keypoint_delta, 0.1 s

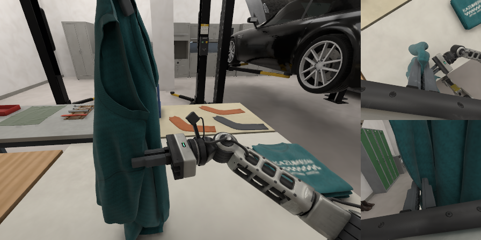R -96 240 287, -97 0 -23, -23 0 97, 7. L -105 -57 366, 21 89 41, 79 9 -61, 3. Base. Head -3 26. Camera 1386, 0 44 90, 100 0 0

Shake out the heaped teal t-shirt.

R500500500499499505501499494 L500500500496499502504500497 B500500500 E501499
